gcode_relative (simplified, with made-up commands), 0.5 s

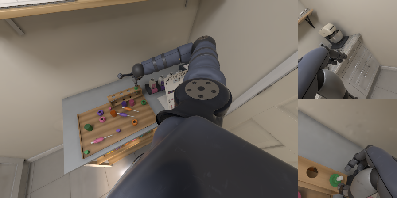R 475 -417 166, 0 0 -100, 80 -59 0, 16, tips 15 25 124, 15 69 125, 6 44 74, -10 40 66, -21 39 60. L 429 420 386, 32 11 -94, -88 -32 -34, 96, tips 15 12 123, 21 -106 124, 4 -106 125, -13 -107 122, -28 -104 102. Base. Head -54 55. Camera 92 -58 703, 34 -46 -82, -81 -59 0

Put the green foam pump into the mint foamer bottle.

T1 G91 G1 X0.2 Y0.2 Z-19.0 A0.4 B0.4 C0.0 S7.3
T1 M100 (thumb) -0.3 3.5 0.0
T1 M100 (index) 0.6 -6.5 0.1
